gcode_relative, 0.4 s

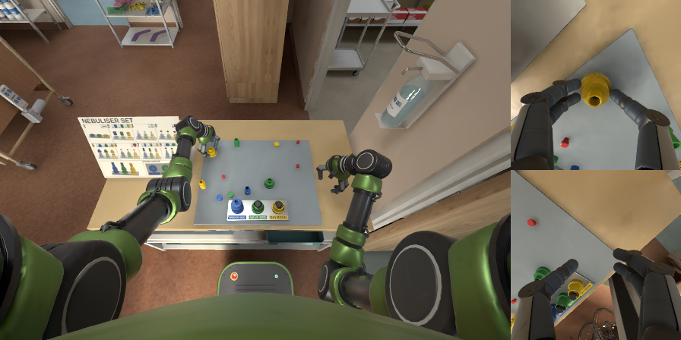R 455 -288 988, 1 0 -100, -72 -70 -1, 51, tips 0 -35 145, 12 33 146, -12 33 147. L 705 227 861, -2 2 -100, 75 -67 -2, 41, tips 0 29 145, 12 -29 146, -12 -29 146. Base. Head 0 60. Camera 101 0 1711, 50 0 -87, 0 -100 0

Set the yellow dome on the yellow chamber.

T1 G91 G1 X0.0 Y0.0 Z0.0 A0.0 B0.0 C0.0 S50.7
T2 G91 G1 X0.0 Y0.0 Z0.0 A0.0 B0.0 C0.0 S30.9
T2 M100 (thumb) 0.0 -4.7 0.2
T2 M100 (index) 0.0 8.7 -0.1
T2 M100 (middle) 0.0 7.4 -0.1
